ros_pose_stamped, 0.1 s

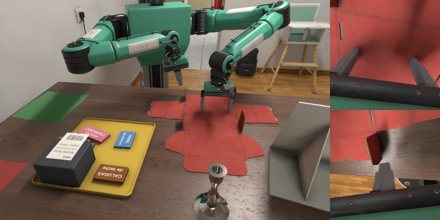R 388 33 70, 9 23 -97, -33 -91 -25, 0. L 568 134 15, 1 0 -100, -36 -93 0, 100. Base. Camera 1264 -242 504, -82 18 -54, 23 97 -2
right_pose: {position: {x: 0.3878, y: 0.0330, z: 0.0696}, orientation: {x: -0.977, y: 0.174, z: -0.026, w: 0.122}}
right_gripper: {position: 0.0000}
left_pose: {position: {x: 0.5676, y: 0.1337, z: 0.0148}, orientation: {x: 0.983, y: -0.182, z: 0.004, w: 0.001}}
left_gripper: {position: 0.1003}
base: {forward: 0.0000, left: 0.0000, turn_left: 0.000}

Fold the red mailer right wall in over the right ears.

right_pose: {position: {x: 0.3760, y: 0.0438, z: 0.0692}, orientation: {x: -0.983, y: 0.172, z: -0.032, w: 0.052}}
left_pose: {position: {x: 0.5660, y: 0.1343, z: 0.0050}, orientation: {x: 0.984, y: -0.180, z: 0.000, w: 0.002}}
left_gripper: {position: 0.1000}
base: {forward: 0.0000, left: -0.0001, turn_left: 0.000}
